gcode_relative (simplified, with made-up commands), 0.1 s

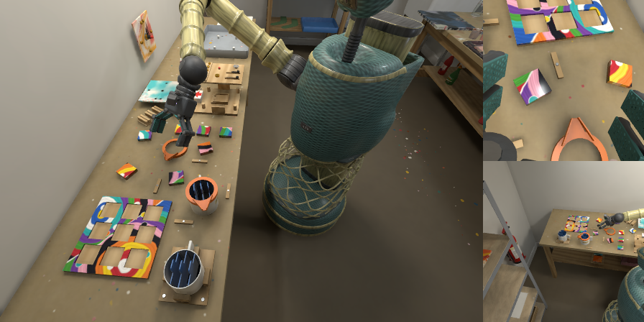R 743 -161 146, 66 21 -72, 30 -96 0, 107. Base. Camera 902 419 682, -41 -50 -76, -78 63 1

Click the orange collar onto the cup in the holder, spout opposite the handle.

G91 G1 X-8.4 Y-17.4 Z-13.3 A0.2 B0.1 C-1.6 S112.0
